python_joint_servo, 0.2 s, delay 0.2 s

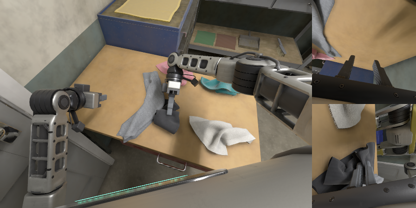R joints 60 19 -88 46 115 -102 -47, 374 -124 839, -76 30 -58, -56 16 81, 8. L joints 2 5 -9 119 12 -81 -8, 460 146 907, 60 -23 -77, 35 94 0, 46. Torso joints 481. Base. Head -12 57. Camera 108 -14 1340, 53 -11 -84, -20 -98 0
right.servo_j([1.041, 0.327, -1.539, 0.796, 2.003, -1.779, -0.819])
right.gripper.move(0.008)
left.servo_j([0.038, 0.086, -0.160, 2.075, 0.202, -1.406, -0.131])
left.gripper.move(0.046)
torso.move(0.481)
base.move(0.000, 0.000, 0.000)
head.move(-0.201, 1.001)

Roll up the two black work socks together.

right.servo_j([1.042, 0.328, -1.537, 0.794, 2.002, -1.777, -0.819])
right.gripper.move(0.024)
head.move(-0.199, 1.001)
